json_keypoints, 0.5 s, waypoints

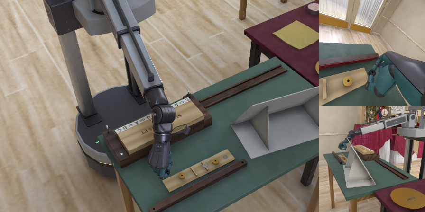R 856 -152 56, 11 8 -99, 66 -76 1, 1, tips 18 32 104, 18 64 105, 7 33 76, -8 29 69, -17 31 61. Base. Camera 1678 -540 1334, -64 30 -71, 48 87 -7
{"arm": {"points": [842.3, -161.8, 175.1, 849.0, -144.3, 56.1, 862.6, -159.9, 56.3], "thumb": [17.5, 32.4, 103.7], "index": [18.1, 63.6, 104.8], "middle": [6.6, 32.8, 75.9], "ring": [-8.0, 29.1, 69.5], "little": [-16.9, 30.8, 61.3]}, "base": [0.0, 0.0, 0.000]}

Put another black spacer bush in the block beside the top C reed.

{"arm": {"points": [761.3, -199.8, 225.2, 770.8, -185.0, 106.1, 780.8, -202.4, 106.4], "thumb": [17.8, 35.3, 101.7], "index": [19.1, 57.4, 101.9], "middle": [6.6, 32.9, 72.7], "ring": [-7.9, 29.3, 64.9], "little": [-16.0, 30.8, 59.2]}, "base": [0.1, -0.7, 0.000]}
